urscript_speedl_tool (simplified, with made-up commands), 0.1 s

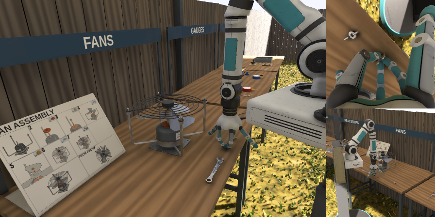R 262 511 865, 0 100 0, -65 0 -76, 10, tips 0 -13 146, 109 -35 133, 8 11 146, -8 11 146, -109 -36 133. Base. Camera 526, -2 35 94, 100 6 0

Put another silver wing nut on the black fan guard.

speedl(in_tool([-0.029, -0.017, -0.107, 0.00, 0.00, 0.00]), a=5)
rq_move(255)
set_thumb([0.000, 0.000, 0.000])
set_index([-0.016, 0.010, 0.016])
set_middle([0.000, 0.000, 0.000])
set_ring([0.000, 0.000, 0.000])
set_little([0.020, 0.006, 0.019])
set_base([0.000, 0.000, 0.00])
